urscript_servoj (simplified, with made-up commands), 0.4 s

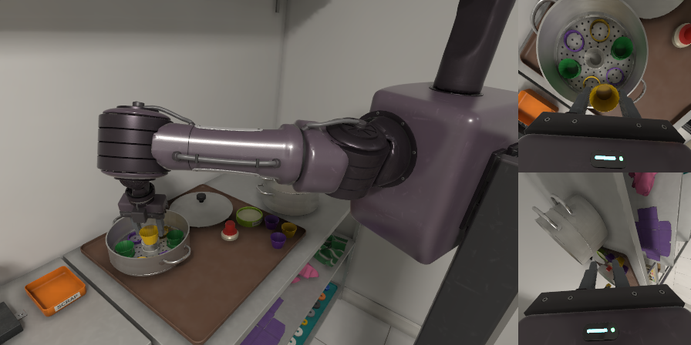R joints -48 34 35 125 -55 6 154, 359 -280 151, 62 58 -53, -71 12 -70, 28. L joints 102 65 -123 83 -58 10 -104, 519 427 133, 14 -10 -98, -55 -83 1, 51. Torso joints 847. Base. Camera -195 572 676, 73 -51 -45, -55 -83 6
right: servoj([-0.8457, 0.5849, 0.6194, 2.1770, -0.9518, 0.1070, 2.6888])
right: rq_move(191)
left: servoj([1.7746, 1.1425, -2.1502, 1.4514, -1.0156, 0.1799, -1.8170])
left: rq_move(136)
set_torso([0.847])
set_base([0.000, 0.000, 0.0000])

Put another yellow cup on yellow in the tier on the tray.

right: servoj([-0.8476, 0.5836, 0.6206, 2.1779, -0.9520, 0.1081, 2.6879])
left: servoj([1.5893, 1.0358, -2.1681, 1.2026, -0.8565, 0.2738, -1.9061])
left: rq_move(148)
set_base([0.000, 0.000, -0.0006])
